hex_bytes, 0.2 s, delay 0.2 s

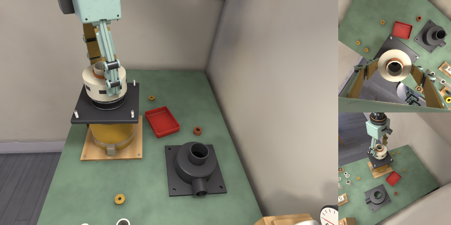R -148 313 443, 0 100 0, 55 0 -83, 111. Camera 581, 7 70 71, 100 -9 0

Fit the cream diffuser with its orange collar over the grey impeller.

7FE80289A8008008006C4
